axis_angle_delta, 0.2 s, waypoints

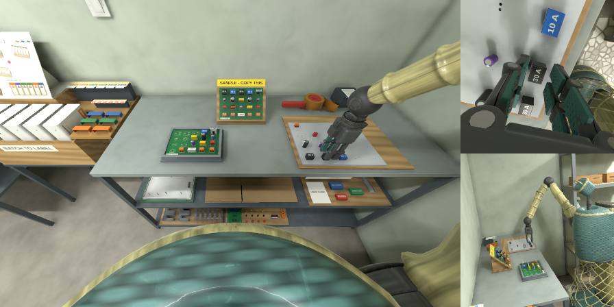R 529 -445 60, -1 -1 -100, -100 9 0, 32. Base. Camera 128 -6 554, 65 -5 -76, -7 -100 0

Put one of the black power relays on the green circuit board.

position: 0.0 0.0 -1.1; rotation: -0.13 -0.99 0.05 0.1
base: 0.0 0.0 0.0
